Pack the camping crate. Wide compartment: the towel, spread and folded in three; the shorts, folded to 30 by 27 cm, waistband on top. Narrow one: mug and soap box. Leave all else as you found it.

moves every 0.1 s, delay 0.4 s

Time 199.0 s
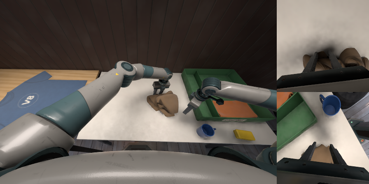C555 R591656320500600500431500428060e661572275 L545682368491600500598509519045e485578328 E500554

hold
L498502499500500500490
L498502499500500500490
L498501498500500501490
L499501498501500501490
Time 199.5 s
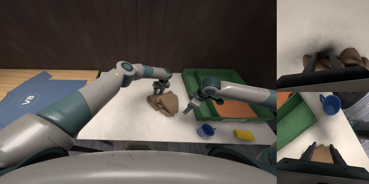C555 R591656320500600500431500428060e661572275 L545682368491600500598509519045e485579328 E500554

L499501498501500500490
L499501498500500500490
L499501499500500500492
L499502499500500500492
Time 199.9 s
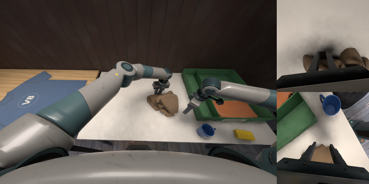C555 R591656320500600500431500428060e661572275 L545682368491600500598509519025e485579328 E500554

L499502499500500499495
L499501499500500499495
hold
hold
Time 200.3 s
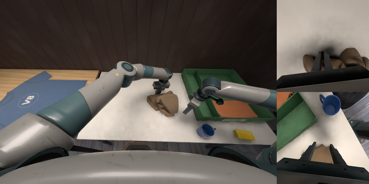C555 R591656320500600500431500428060e661572275 L545682368491600500598509519010e485579328 E500554

hold
L499502499501500500500
hold
L499501499
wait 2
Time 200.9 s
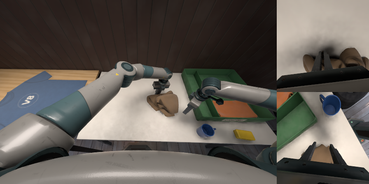C555 R591656320500600500431500428060e661572275 L545682368491600499598509518009e485579328 E500554

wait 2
R500496499500499500500 L496498503499500499500
R501493499 L492494507499501498500
R502491499500498500500 L488489511498501498500
R501490499500498500500 L486485512498502498500
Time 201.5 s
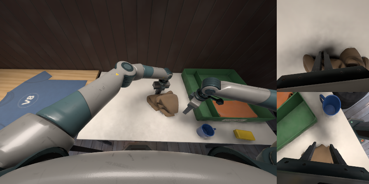C555 R591656320500600500431500428060e661572275 L545682368491600500598509518009e485579328 E500554

R501490499500497500500 L485483510497502498500
R501490499500497500500 L485481508497502498500
R501490499500497501500 L484479505498503498500
R499490499501497502500 L484478501499505497500
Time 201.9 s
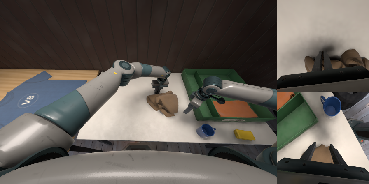C555 R591654319500600500432500427060e661571275 L542680371492600498598508518008e482578329 E500554

R498490499501496504500 L483476499500507496500
R497490499502496505500 L483473498501508495500
R497490500502496506500 L483470497501509495500
R497489499502496506500 L482468496501510495500
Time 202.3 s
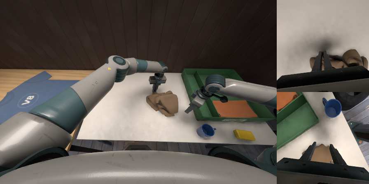C555 R592651319499600500434500424060e662569274 L538674373495600496599506514008e477574332 E500554

R497489500502495506500 L482465495501510495500
R497489499502495506500 L481463494501511495500
R497490500502495507500 L481461493501511495500
R497490499501495507500 L481460493502511495500
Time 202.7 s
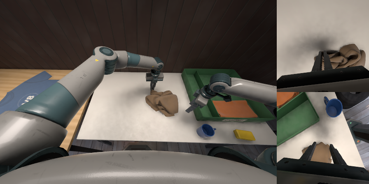C555 R591648319494600502438498422060e664567270 L533666373499600497600501506008e464566337 E500554

R497490499501495507500 L482460493502511494500
R497490499502495508500 L482459492501512494500
R497490499503496508500 L483460492501512494500
R497489499503496508500 L483459492502512494500
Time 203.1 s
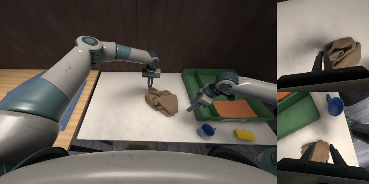C555 R591644320485599503443494418060e666564266 L526653371506600499599494491008e450557340 E500554

R496489500503496508500 L484460492503513493500
R495489500503496509500 L484459492504513492500
R494489500504496509500 L485460492505513492500e465481493
R494489500504496509500 L485459492505513492500
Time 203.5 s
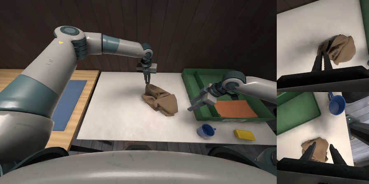C555 R590641320476597504449491415060e667561261 L521639369513599501597488477008e437548340 E500554

R493489500504496509500 L485459491505514492500
R493489500504496509500 L485459490505514492500
R492489500504496509500 L485459489505514492500
R492489500504496509500 L486459489505513492500
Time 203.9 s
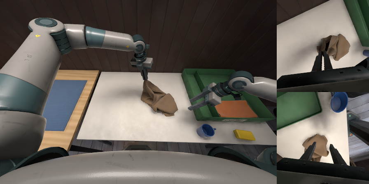C555 R589638320466594507454489412060e669559255 L516625367522597504590481462008e423541338 E500554

R492489500504496509500 L487459489504513492500
R491489500504496509500 L487459489504514492500
R491489500504496509500 L487458489505514492500
R491489501504496509500 L487457489505514492500e472493486
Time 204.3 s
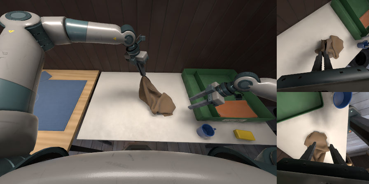C555 R586634320455589509460489409060e670557251 L511611364532595506581476446008e411536334 E500554

R491489500504496509500 L488457489505513492500e474493486
R490489500504496509500 L489458489505513492500e477495487
R490489500504496509500 L490458489505514492500e479498488
R490489500504497509500 L490457490505514491500e480499488
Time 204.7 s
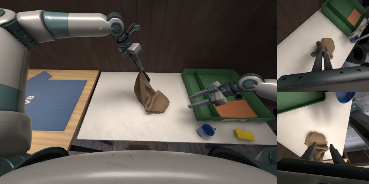C555 R584631321446583510466489407060e670555248 L507597360542591505568473432008e400533329 E500554

R490489500504497509500 L490456491505513491500
R490488500504497509500 L490456491506511491500
R490488501504497509500 L491456492507509491500
R490488501505498509500 L492456492508507490500
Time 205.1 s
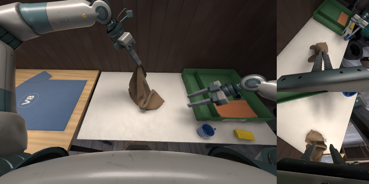C555 R581627321436576511471490405060e671554246 L504583357551586504554472420008e391531324 E500554

R489488501505499509500 L493456493508506490500
R489488501505499509500 L493456493508506490500
R488488500505499509500 L493455493508506490500
R488488501505499509500 L493455494509505490500e485498488
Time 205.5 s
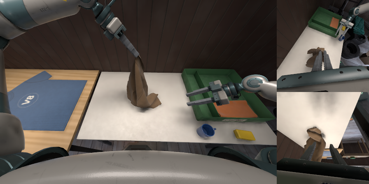C555 R578623322428569512476491403060e671554245 L501568354560580503540473412008e384530319 E500554

R488488501505499509500 L493456494509505490500e487498489
R488488501505499509500 L493456494508505490500e488499490
R488489501504499508500 L494457494508505490500e491500492
R488489501504499508500 L495459494507505490500e492500493
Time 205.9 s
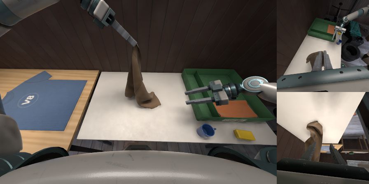C555 R574619322421560514478494403060e671554244 L499553352569572506531478407008e379529315 E500554

R488490501504499507500 L495461494507504491500e493501494
R489490501504499507500 L495463495507504492500e495501496
R489491501504499506500 L496465495507504492500e496502497
R490491501504499506500 L496466495506504492500
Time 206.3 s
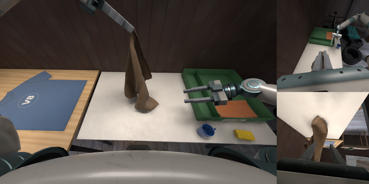C555 R571616323415550516480497402060e671554244 L497538351577563509523485404008e374528311 E500554

R490491500503499506500 L497468496506504493500
R491491500503500506500 L497469496505503493500
R491492500503500505500 L497472496505503494500
R492493500503500505500 L497473496505503494500
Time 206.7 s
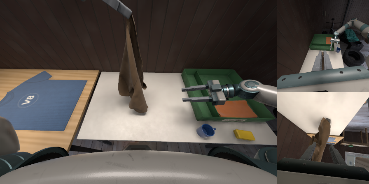C555 R567613324411543517481500402060e671555245 L496526349583555510517491402008e372528309 E500554

R492493500502499505500 L497476496505503494500
R493494500502499504500 L498478496504502495500
L499485497
R497497499501500501500 L499491498501501498500
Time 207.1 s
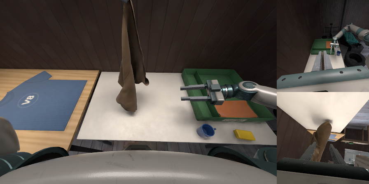C555 R564610324408536518481502402060e671556246 L495516348587548509513496401008e372528309 E500554

hold
hold
hold
hold
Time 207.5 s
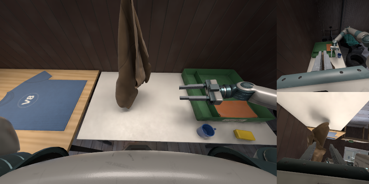C555 R562609325407532518482503402060e671557247 L495510348590543509510500401008e372528309 E500554

hold
hold
hold
hold
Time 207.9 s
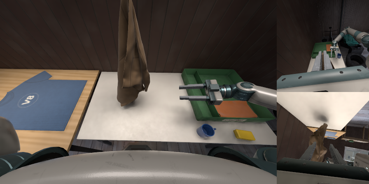C555 R562608325407531518482503402060e671557247 L495509348590543509510500400008e372528309 E500554

hold
hold
hold
hold
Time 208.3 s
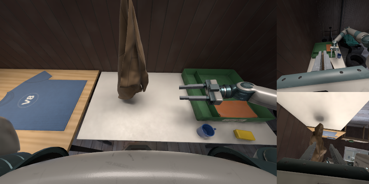C555 R562609325407531518482503402060e671557247 L495509348590543509510500400008e372528309 E500554

hold
hold
hold
hold
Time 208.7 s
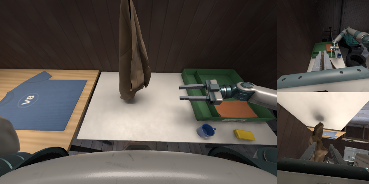C555 R562609325407531518482503402060e671557247 L495509348590543509510500400008e372528309 E500554

hold
hold
hold
hold
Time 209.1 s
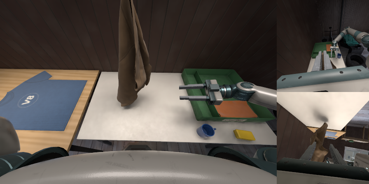C555 R562609325407531518482503402060e671557247 L495509348590543509510500400008e372528309 E500554

hold
hold
hold
hold
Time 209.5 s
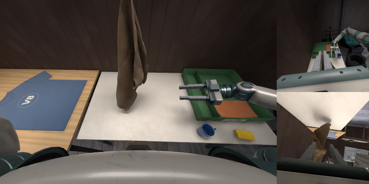C555 R562609325407531518482503402060e671557247 L495509348590543509510500400008e372528309 E500554

hold
hold
hold
hold
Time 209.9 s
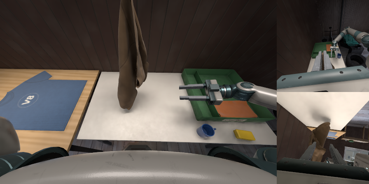C555 R562609325407531518482503402060e671557247 L495509348590543509510500400008e372528309 E500554

hold
hold
hold
hold
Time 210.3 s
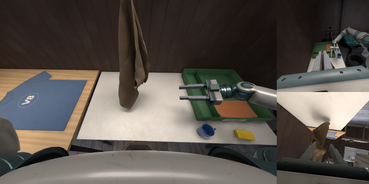C555 R562609325407531518482503402060e671557247 L495509348590543509510500400008e372528309 E500554

hold
hold
hold
hold
